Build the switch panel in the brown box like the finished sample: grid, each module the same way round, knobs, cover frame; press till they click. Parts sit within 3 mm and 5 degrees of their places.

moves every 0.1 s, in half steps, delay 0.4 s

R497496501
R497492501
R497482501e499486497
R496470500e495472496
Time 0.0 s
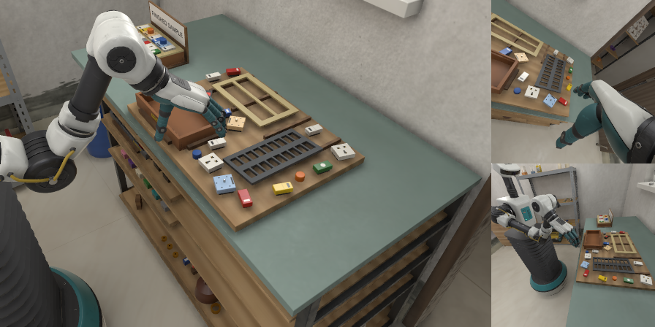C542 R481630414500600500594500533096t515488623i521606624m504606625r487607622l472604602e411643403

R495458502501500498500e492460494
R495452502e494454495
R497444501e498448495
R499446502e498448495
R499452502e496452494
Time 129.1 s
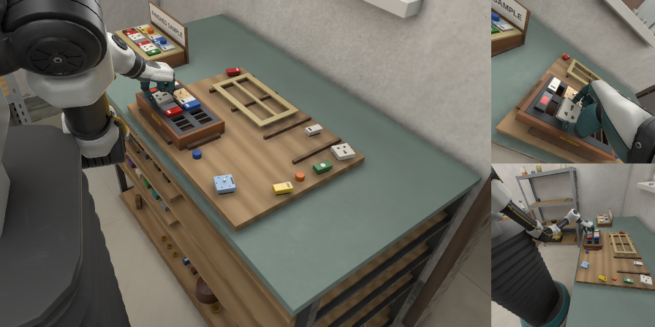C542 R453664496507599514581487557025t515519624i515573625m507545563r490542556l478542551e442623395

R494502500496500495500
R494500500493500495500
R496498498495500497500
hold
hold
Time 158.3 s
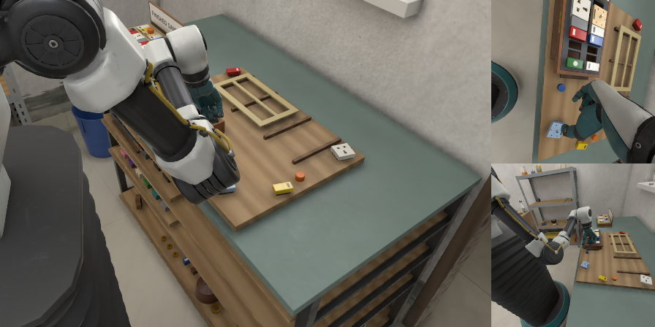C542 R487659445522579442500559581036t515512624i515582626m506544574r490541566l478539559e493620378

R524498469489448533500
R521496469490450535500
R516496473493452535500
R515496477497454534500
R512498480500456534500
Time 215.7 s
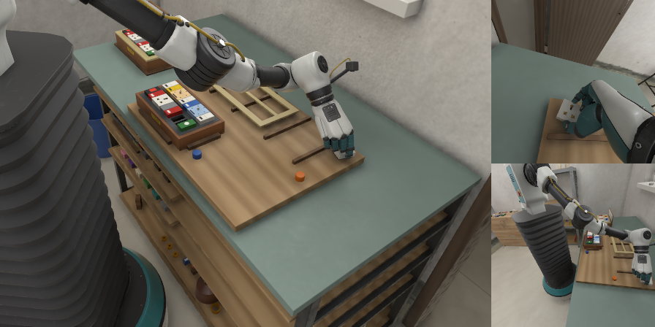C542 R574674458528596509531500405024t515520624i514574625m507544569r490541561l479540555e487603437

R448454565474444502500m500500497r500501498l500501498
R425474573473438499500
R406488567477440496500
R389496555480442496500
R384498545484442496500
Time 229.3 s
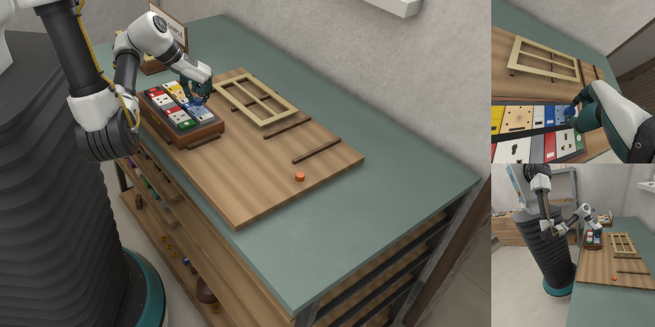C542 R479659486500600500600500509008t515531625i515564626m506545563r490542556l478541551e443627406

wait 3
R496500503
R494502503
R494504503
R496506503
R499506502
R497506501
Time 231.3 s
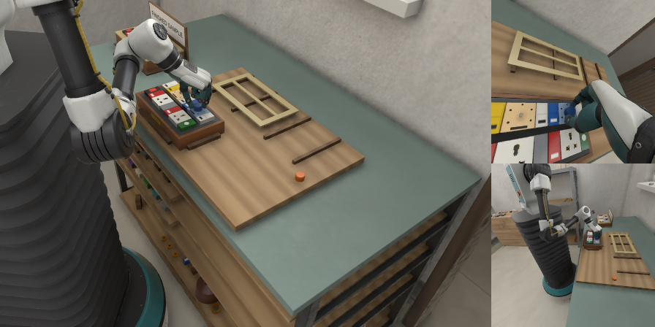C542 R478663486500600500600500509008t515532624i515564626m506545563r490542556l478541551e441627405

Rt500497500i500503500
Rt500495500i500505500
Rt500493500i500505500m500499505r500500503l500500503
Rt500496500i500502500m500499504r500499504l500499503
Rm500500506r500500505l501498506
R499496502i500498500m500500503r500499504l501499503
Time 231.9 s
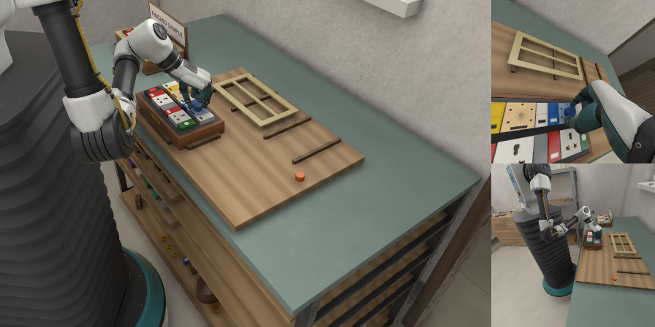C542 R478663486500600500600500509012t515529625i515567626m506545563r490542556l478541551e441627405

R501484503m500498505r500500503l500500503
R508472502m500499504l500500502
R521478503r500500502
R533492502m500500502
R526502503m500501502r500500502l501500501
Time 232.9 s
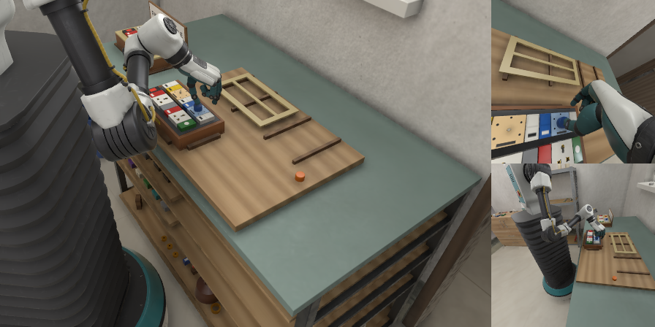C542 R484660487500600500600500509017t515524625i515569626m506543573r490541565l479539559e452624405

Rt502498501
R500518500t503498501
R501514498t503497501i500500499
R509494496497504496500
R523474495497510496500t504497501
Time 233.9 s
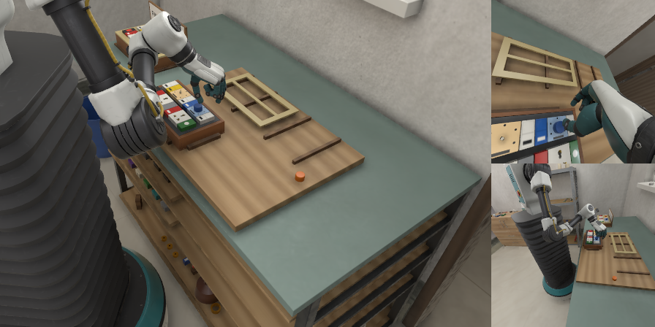C542 R488658486500600499600500505019t517522625i515569625m506544574r490540566l479539560e457622405

R622494465477538492500
R615496456479542493500
R605496446480546496500
R592496432480552498500
R578498422484558500500
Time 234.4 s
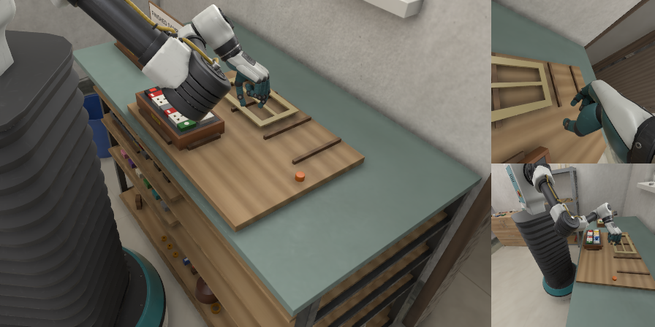C542 R518656478499598480597496478018t516524625i515569625m506544574r490540566l479539560e485602412

R555498414489562503500
R535498412497562505500
R517496420503556504500
R505496432505548503500
R498496442506542501500
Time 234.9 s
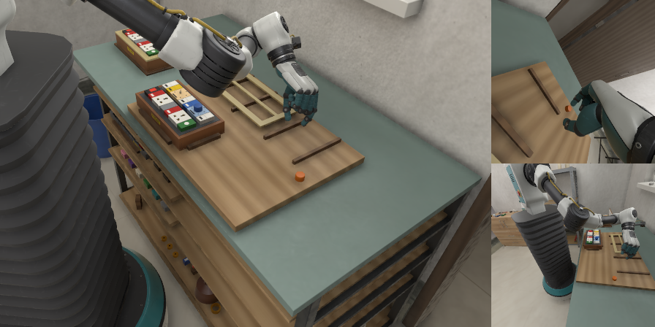C542 R544656461487594467576489436018t516524625i515569625m506544574r490540566l479539560e491596422

R494502449507540499500
R487516454509546496500
R482530458513550493500
R484536471509538496500
R488536484504520500500
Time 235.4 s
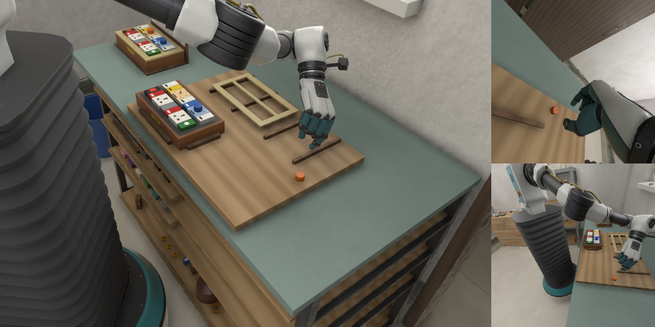C542 R547657442471594481538493408018t516524625i515569625m506544574r490540566l479539560e499581419

R489528494502508501500
R494514499
R496510500
R496512500
R496508500
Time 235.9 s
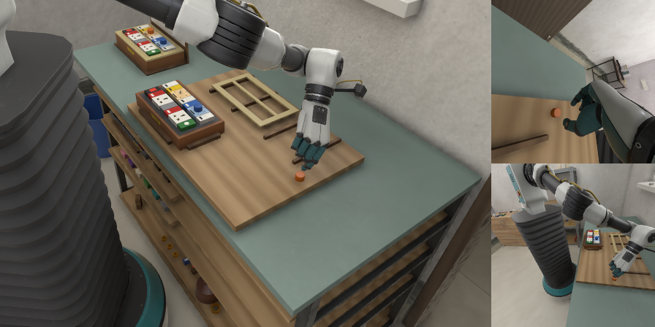C542 R545667435470595498507500400018t516524625i515569625m506544574r490540566l479539560e500580417

R496504500
hold
hold
hold
hold
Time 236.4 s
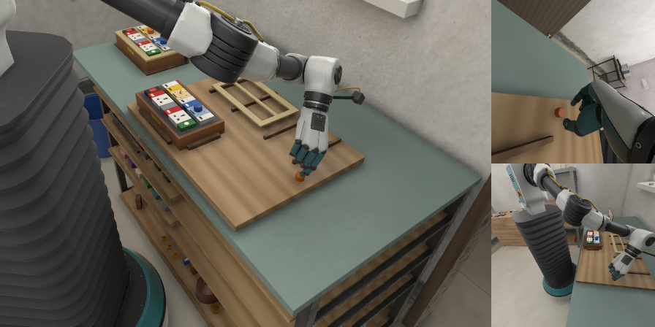C542 R545671435470595498507500400018t516524625i515569625m506544574r490540566l479539560e496587419

hold
R494492499
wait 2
R496494500
hold
R496496500
R497508501
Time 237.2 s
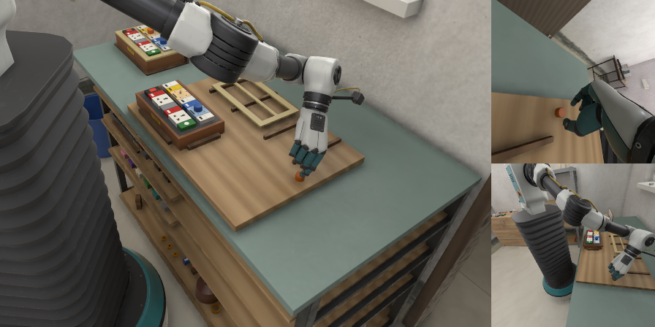C542 R545671435471596497507499400018t516524625i515569625m506544574r490540566l479539560e497587419

R499518502
R496522503
R495518502
R495514502
R496506500
R496500500
hold
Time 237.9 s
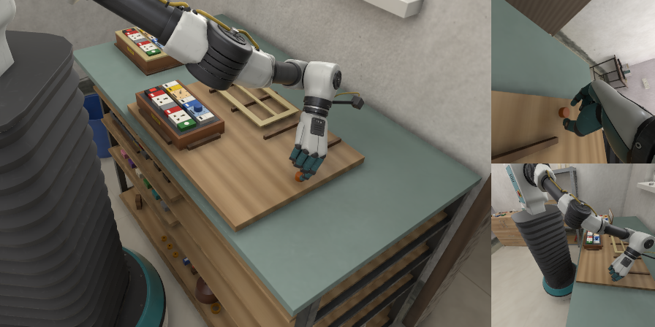C542 R545675435470595498507500400018t516524625i515569625m506544574r490540566l479539560e494593422

hold
Rt500505500i500497501
hold
Rt500505500i500496500
Rt499505500i500493500
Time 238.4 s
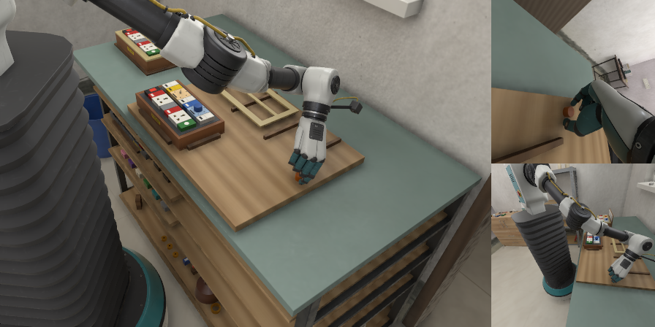C542 R545677435470595497507500400018t516524625i515569625m506544574r490540566l479539560e492596425

Rt499504500
Rt500501499i500498499
Rt501506498i501494498m500500499r500500499l500500499
Rt502512496i502489496m500500497r500500497l500500497
Rt501515496i502486496l501500497
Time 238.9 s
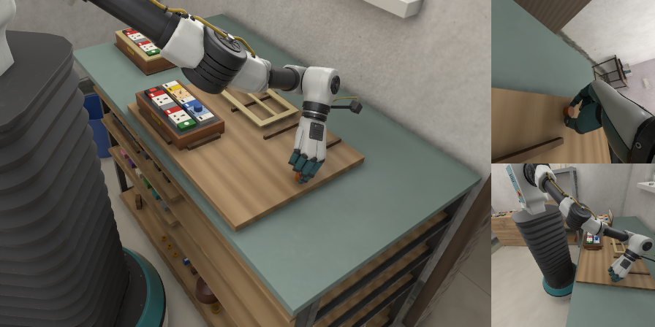C542 R545677435470596497507500400010t515529625i515565626m506544574r490540566l479539560e492596425

R496484500t501514496m500500497r500500497
R496470500t501514496m500500497r500500497l501501498
R496450498m500500497l500500498
R496436503500496500500m500500497r500500497l500500498
R502426526502472505500m500500497r500500497l500500498
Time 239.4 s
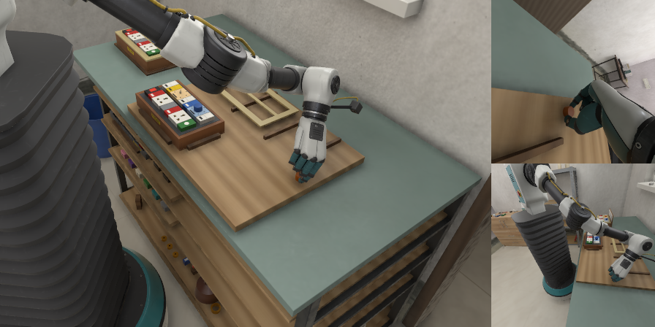C542 R545677435470595498507500400008t515530624i515563625m506544571r490540563l479539557e492596425

R507424550502446513500
R504440566504438518500m500500497r500501498l500501498
R497462576506440522500
R485482585509440521500
R477492590508436514500m500501498r499501499l500501499
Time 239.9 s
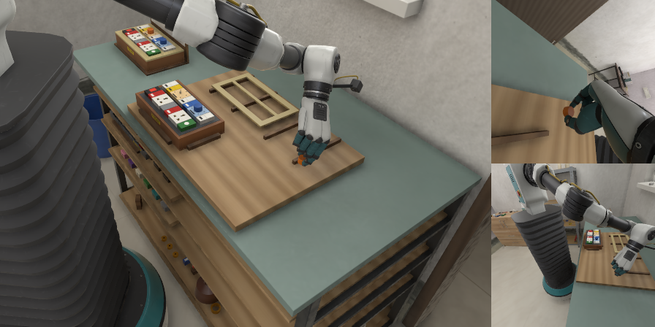C542 R546663439469595494521501402008t515530624i515563625m506544567r490540559l479540554e499580418

R471494594509430509500
R466496595510428510500
R459496594511426509500r500501499l500500499
R453498589515426506500
R446498582518426505500
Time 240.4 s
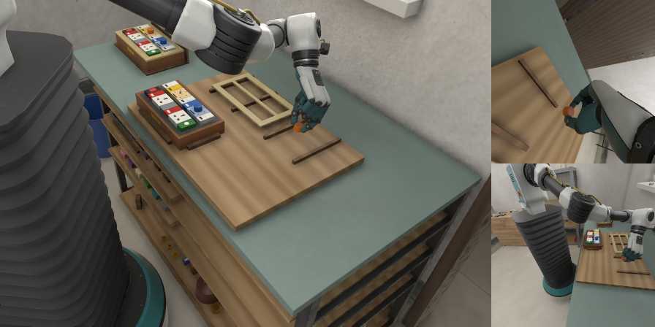C542 R543656460462590478571513431008t515530624i515563625m507545563r490541557l478541552e498585423

R441498575519426506500
R433498568521426507500
R423498560521426507500
R414498553520426509500
R405498544520428509500
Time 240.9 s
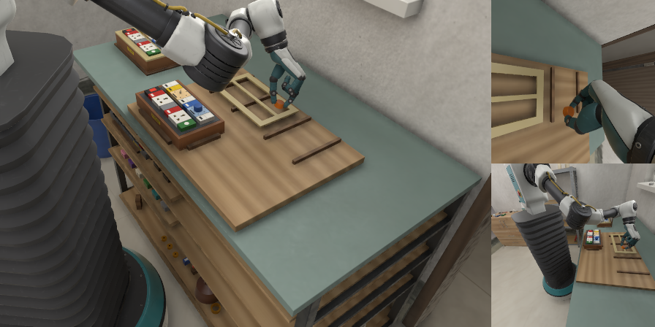C542 R532656484476591467597524495009t515530624i515563625m507545563r490542556l478542551e493595424

R396498536519428506500
R391498529516430504500
R389500523515432502500
R393502516513438498500
R402502512510446494500
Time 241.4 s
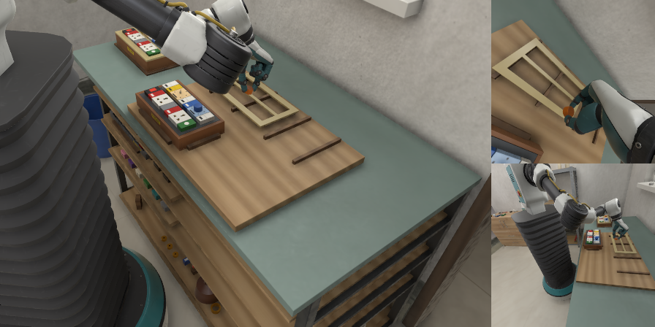C542 R511656499492596473575524562009t515530624i515563625m507545563r490542556l478542551e494591416

R413500509510454490500
R427500503513462484500
R436500499513468480500
R444500499512472479500
R447498501511474481500
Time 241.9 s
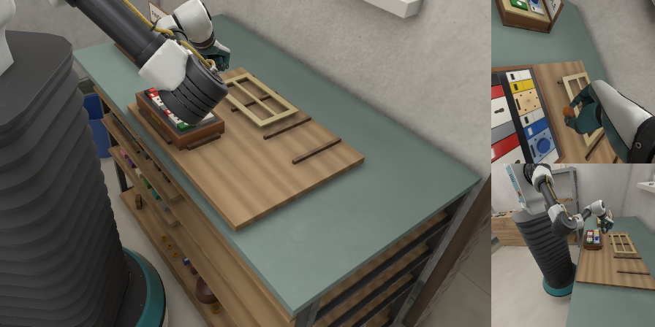C542 R484656504508598485528513595009t515530624i515563625m507545563r490542556l478542551e484603409

R455500503506476485500
R465500506502478492500
R475498509499484497500
R484500507500490500500
R491506504
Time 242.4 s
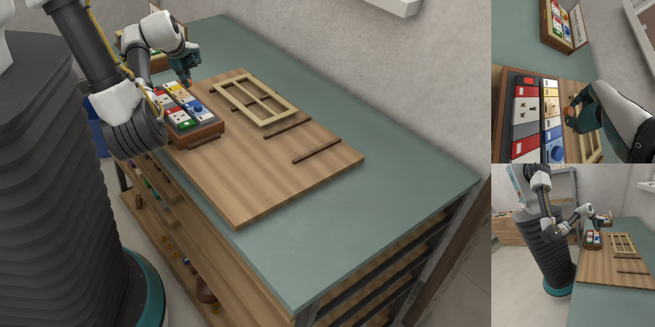C542 R469656505527596500501499600009t515530624i515563625m507545563r490542556l478542551e457621402

R496512500
R497510501
R499508502
hold
R497502501
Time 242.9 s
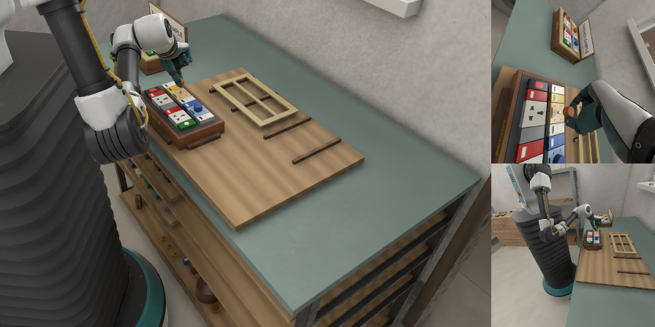C542 R464657506530595504490499600009t515530624i515563625m507545563r490542556l478542551e449624403

hold
R497498501498500499500
hold
hold
hold
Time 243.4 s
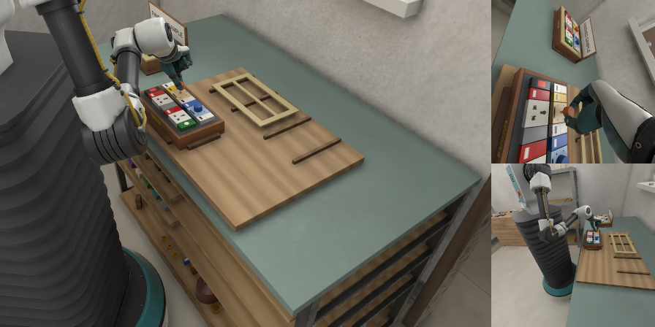C542 R464659506529596504490499600009t515530624i515563625m507545563r490542556l478542551e448624402

hold
R499498502
R500502504
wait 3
R497500501
R496504500
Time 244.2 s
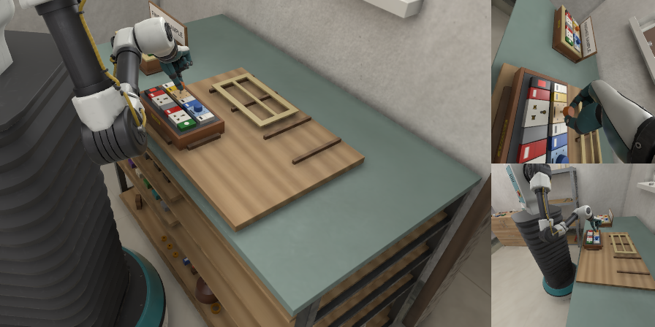C542 R465659506530595503490500600009t515530624i515563625m507545563r490542556l478542551e448625403

R496506500
R496506500
R497506501
R499506502502500501500
R498506504
R497506501500500500500
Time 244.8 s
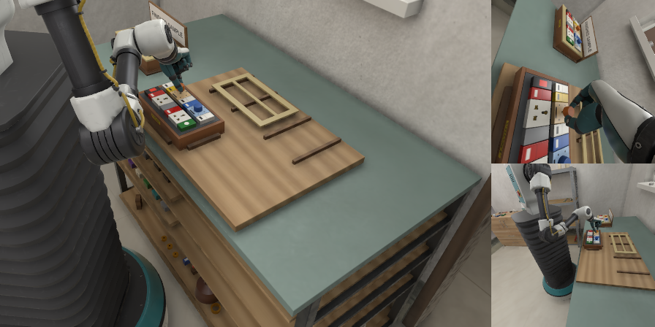C542 R464661506530595503490500600009t515530624i515563625m507545563r490542556l478542551e447625403

R497504501
hold
R498500504
hold
hold
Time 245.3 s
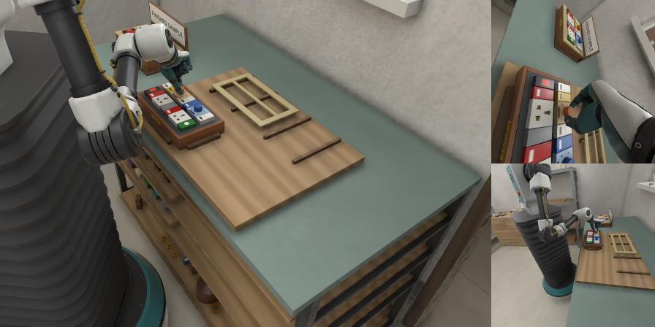C542 R464663506529596504490499600009t515530624i515563625m507545563r490542556l478542551e446625402

hold
Rt501507498i501493498
Rt500499500i500499500
Rt500498500i500502500
Rt500496500i500504500
Ri500504500
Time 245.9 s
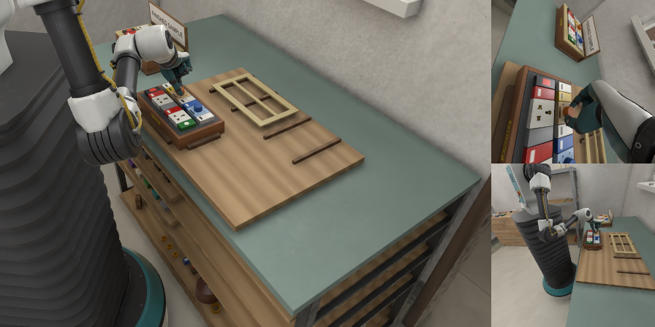C542 R464663506529596504490499600009t515530624i515563625m507545563r490542556l478542551e445625402

Rt500497500
Rt500499500i500502500m500499505r500498503l500499501
Rt500499500m500498507r500498506l501498505
R498490504m500498508r500498506l500499504
R497476505499500502500m500500505r500500503l500499503
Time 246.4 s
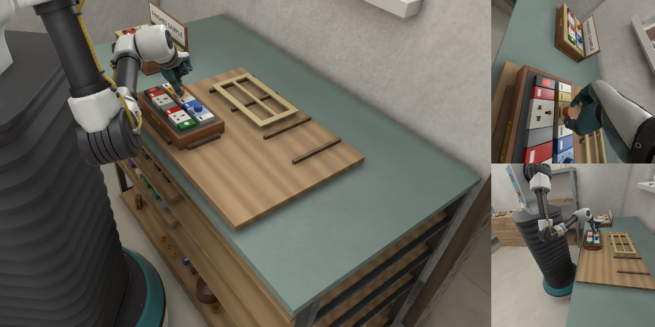C542 R464663506529596504490499600015t515526624i515567626m507545563r490542556l478542551e445625402

R498474517499500511500m500501504r500500502l500500502
R498486533496500520500m500500502r500500502
R500498534496500520500m500500502l501500502
R498506520r500500502
R497514505r500500502l500500502
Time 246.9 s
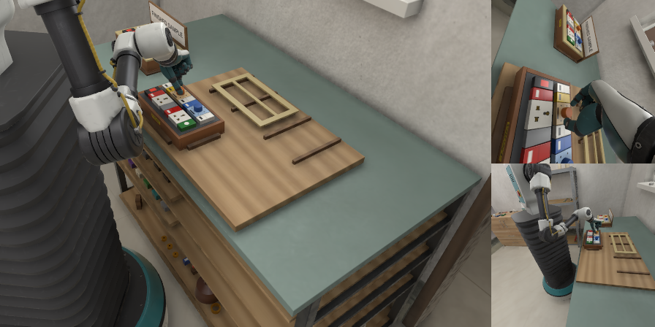C542 R464661506529596504490499600016t515525624i515569626m507543571r490540562l478540555e447625403

R496518500l500500502
R498522499
R501522498499500502500
R503520499t504502501
hold
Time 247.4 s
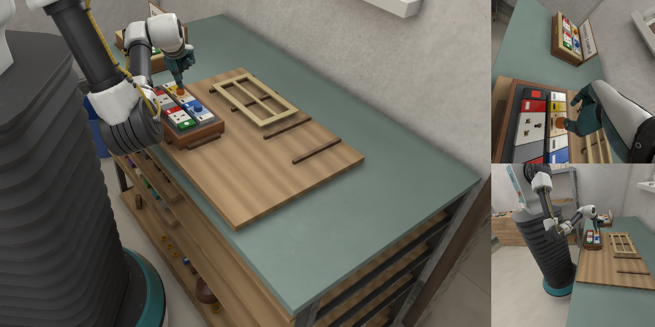C542 R464660512517598502490500600018t514523624i515569626m507543574r490540565l479540558e454624409

Rt505502501
R501516498t505488501i500513500
R500506500t506472500i500524500
R500496500t506456495i500533498
R497488496t506454492
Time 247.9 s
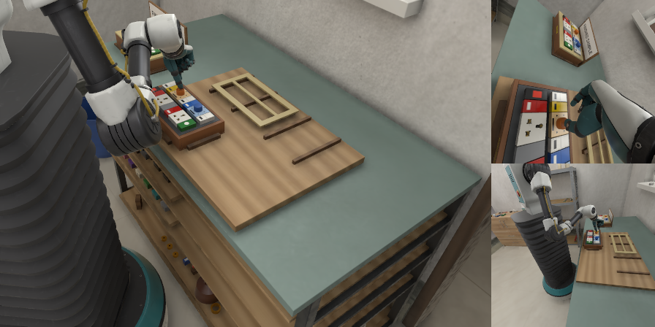C542 R463661512517599501490500600018t513523624i515569626m507543574r490540566l478540559e454624410

R496482498t499483496i500513498
R496486500t496502501
Rt496509504
hold
hold
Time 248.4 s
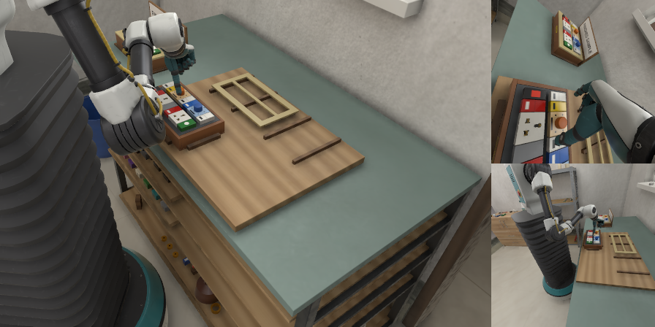C542 R464660512516599501490501600074t519484621i515602625m507543574r490540566l478540559e455624409

hold
hold
hold
hold
hold
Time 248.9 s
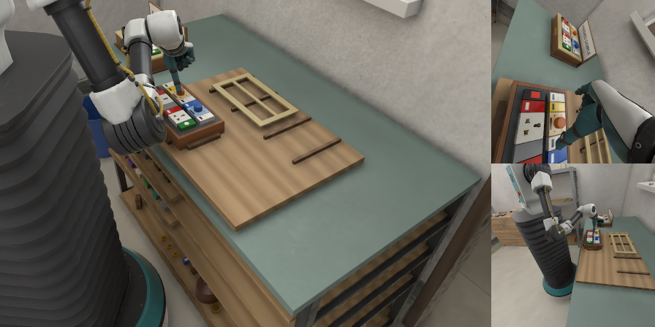C542 R464659512517599502490500600072t516487623i515604624m507543574r490540566l478540559e456623409

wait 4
R505500503t499514501i500488501
R512500502500502500500
R523504504500508500500t500514501i500488499
R534506505499516502500i500489489
R542506507500522504500i501487483
R548508508500528504500t500500497i501489485
R552510508501532503500t500505493i501491492
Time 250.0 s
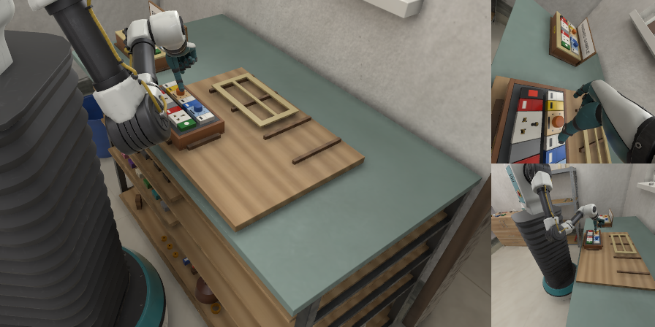C542 R466659512516599501492500600055t515498624i515593625m507543574r490540566l478540559e458622409

R552508508503532504500t500511485i501490498
R555508508502534505500t500511484
R560510508502536505500t501509488
R562512507503536504500t501509495i500496500
R564512508503538504500t501511498
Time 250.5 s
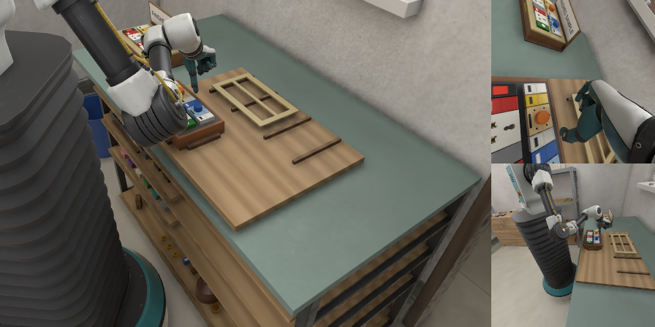C542 R479662513512599498516500599036t516508621i516574608m507543574r490540566l478540559e466619410

R567512507503540504500t500501499
R569512508503540504500t500501499i501496498m500500498r500500498l501500499
R564512508504540505500t500501500i500500501m500500501r500500501l501500500
R561510506503536504500i500501501r500500501
R553508504504532502500t501504501r500500501
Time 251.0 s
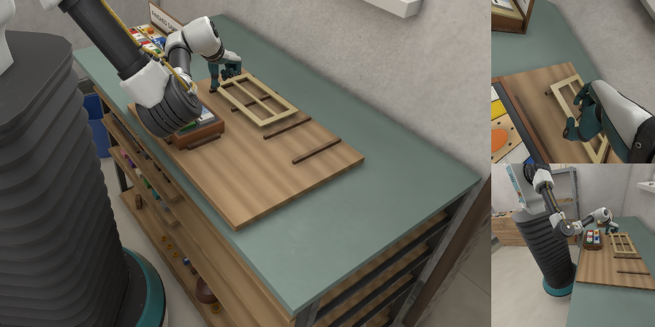C542 R496666515506600497548500587015t517525606i517566608m507543574r490540566l478540559e472616414

R544506504504528502500t500501500i500498499m499500500
R534506505502522501500t501504499i501495498m500500497r500500498l500500498
R526504503502516501500t500501500i500501500m500501500r500501500l500499500
R517502502503510499500r500500501
R509500500501506498500i499503501r500500501l500500501
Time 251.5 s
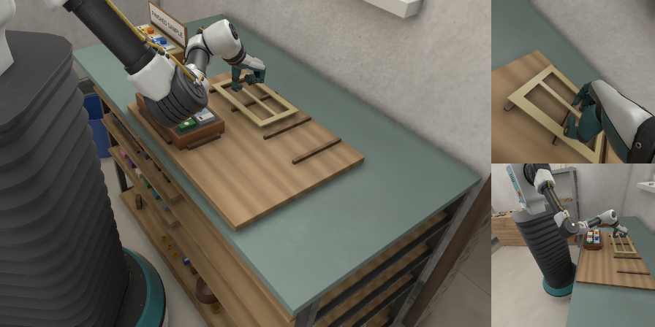C542 R512669517501600499575500566013t517527606i518566608m507543575r490540566l479540559e474615422

R502504501
R500510500
R497512501m500499500
R497506501
R498502499
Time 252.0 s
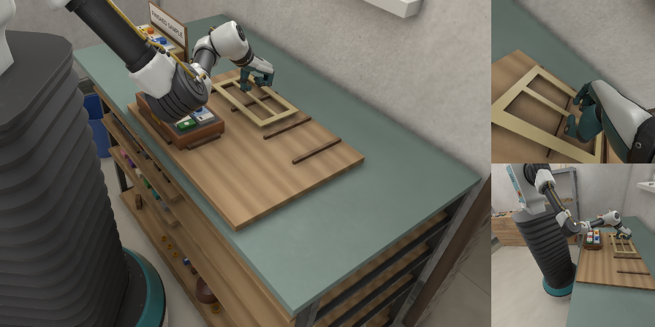C542 R518671517500600500582500557012t517528606i517566608m506544574r490540566l479539559e474615425

hold
hold
hold
hold
hold
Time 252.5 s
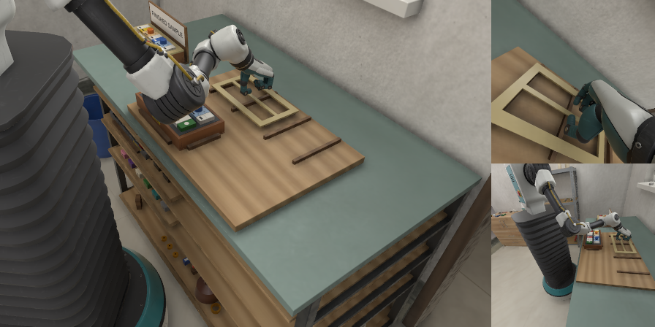C542 R518673517500600500582500558011t517528606i517566608m506543574r490540566l479539559e472617426

R498496499
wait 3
R498508499
R498520499
R496524500
R496520500
R497514501
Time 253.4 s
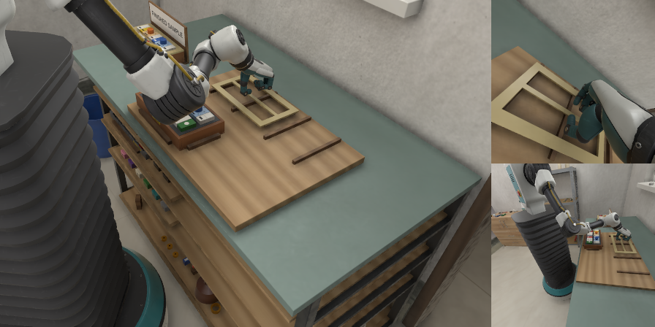C542 R518673517500600500582500558011t517528606i517566608m506543574r490540566l479539559e472616426

R499508502
hold
hold
R498498499
hold
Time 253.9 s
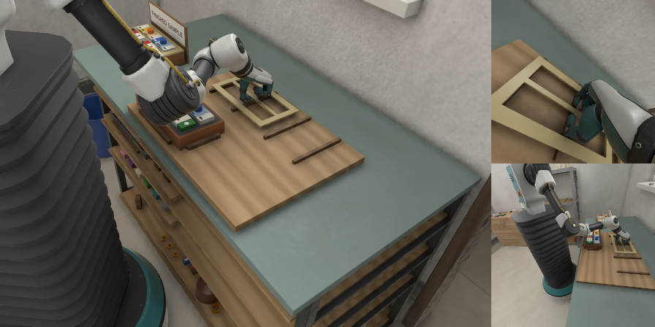C542 R518679517500600500582500558011t517528606i517566608m506543574r490540566l479539559e469619427

Rt501505500i501495500
hold
R498500499t500504500i500495500
Rt500502500i500495500
Ri501495500
Rt500502500i501495500
Rt500503500i500501500
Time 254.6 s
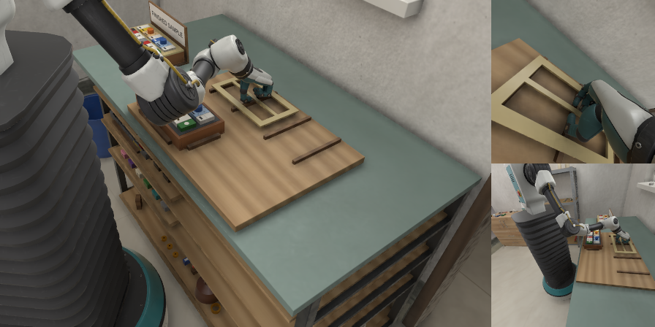C542 R518680517500600500582500558006t518531607i518562608m506543574r490540566l479539559e469619428

Rt500499500i499500500
Rt500501499i500497499m500500499r500500499
Rt500504497i501494497m500500497r500500497l500500497
Rt500506497i501493497l501500497
Rm500500497r500500497
R495494502i501493497m500500497r500500497l501501498
